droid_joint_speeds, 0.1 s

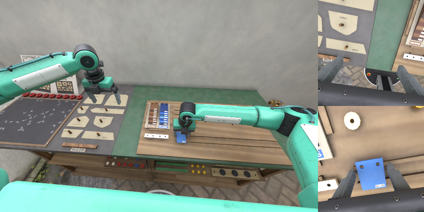R joints 74 34 -96 112 -109 82 81, 482 -100 852, 0 -1 -100, 0 -100 1, 64. L joints 91 59 -81 116 95 -99 58, 509 286 1073, 0 0 -100, 0 -100 0, 110. Torso joints 658. Base. Camera 136 7 1450, 69 5 -72, 7 -100 0

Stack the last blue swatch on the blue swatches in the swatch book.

[-0.02, 0.01, 0.01, 0.00, 0.01, -0.03, -0.02, 0.62, 0.00, 0.00, 0.00, 0.00, 0.00, 0.00, 0.00, 0.00, 0.000, 0.000, 0.000, 0.00]
